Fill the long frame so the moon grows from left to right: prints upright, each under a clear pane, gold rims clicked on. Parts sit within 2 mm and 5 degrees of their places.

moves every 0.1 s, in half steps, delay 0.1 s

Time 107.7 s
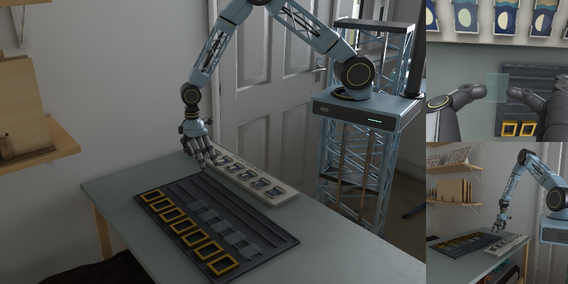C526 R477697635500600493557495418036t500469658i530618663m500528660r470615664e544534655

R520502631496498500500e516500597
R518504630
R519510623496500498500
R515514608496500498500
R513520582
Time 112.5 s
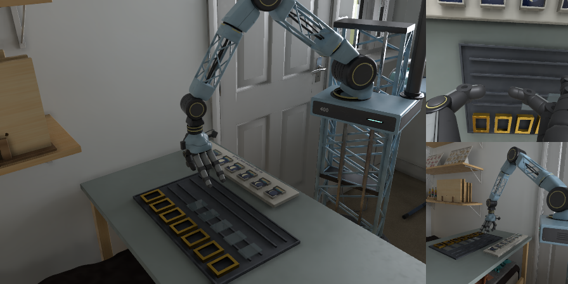C526 R481698590501600499557499418042t500466658i530624657m500532660r470623659e545538617

R496516382501502503500
R498522401
R499528430
R498530459
R499526484
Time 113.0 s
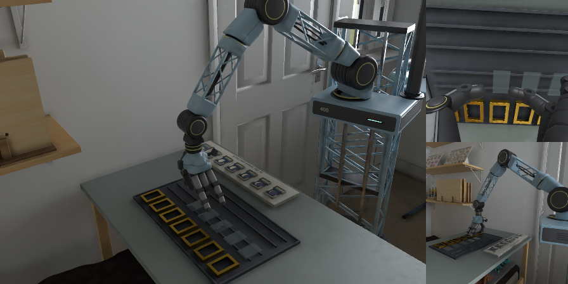C526 R481703565500600500556500417042t500466658i530624657m500532660r470623659e545547602

R498516495e496510489
hold
hold
R502500501
hold
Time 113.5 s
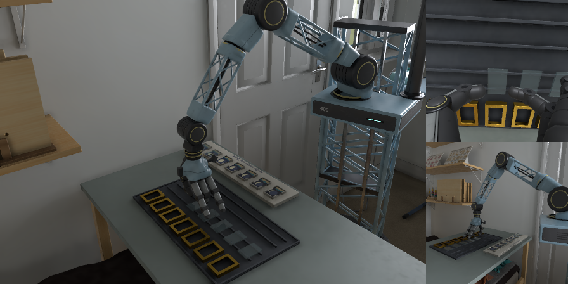C526 R481706563500600500556500417042t500466658i530624657m500532660r470623659e544548600

hold
hold
R502514501
R502528501
R500532500
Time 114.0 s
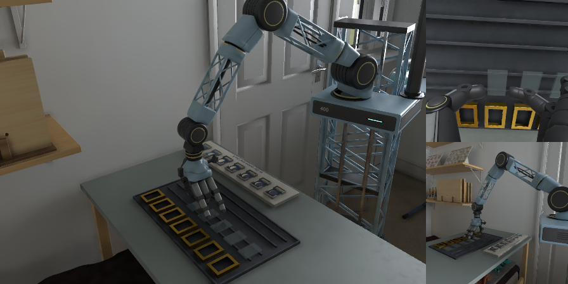C526 R481709563500600500556500417042t500466658i530624657m500532660r470623659e543550600

R500522500
R502514501
R502508501
hold
hold
